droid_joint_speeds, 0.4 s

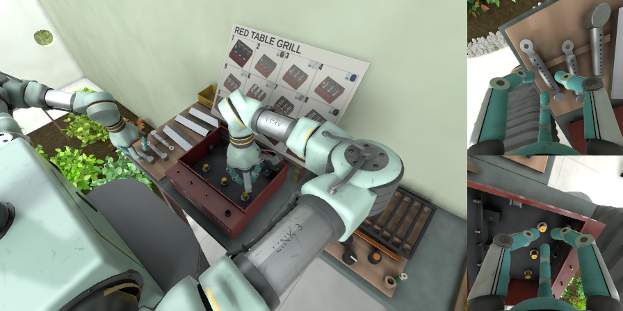R joints 93 15 -98 103 -120 110 65, 423 -36 109, -9 -14 -99, -97 23 5, 23, tips 0 -19 146, 17 10 147, -17 9 146. L joints 73 87 -96 137 -138 85 35, 303 395 35, 12 1 -99, 99 12 12, 38, tips 0 27 147, 23 -13 146, -23 -13 146. Torso joints 400. Base. Camera 147 -286 676, 44 47 -77, 67 -74 -7

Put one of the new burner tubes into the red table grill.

[-0.05, 0.56, 0.14, 0.12, -0.14, -0.03, 0.65, 0.84, 0.000, 0.000, 0.000, 0.000, 0.000, 0.000, 0.000, 0.000, 0.000, -0.08, -0.03, -0.04, -0.04, -0.06, -0.10, 0.07, 0.74, 0.000, 0.000, 0.000, 0.000, 0.000, 0.000, 0.000, 0.000, 0.000, 0.000, 0.000, 0.000, 0.000]
